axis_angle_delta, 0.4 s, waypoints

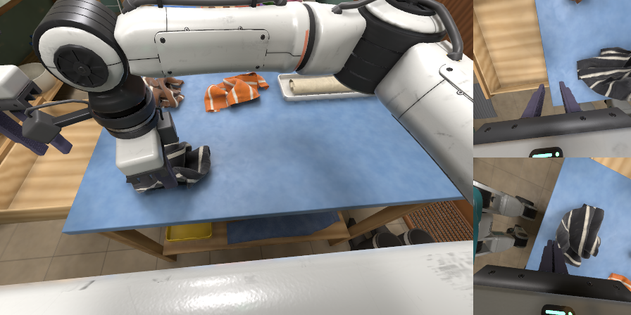R 332 111 904, 0 1 -100, 97 23 0, 2. L 419 357 927, 0 0 -100, 0 -100 0, 39. Base. Head -5 56. Camera 141 -6 1252, 56 -5 -83, -9 -100 0

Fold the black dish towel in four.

right position: 3.9 -3.8 4.1; rotation: -0.03 0.00 -1.00 8.3; gripper: 0.1
left position: 0.0 0.0 0.0
base: 0.0 0.0 0.0
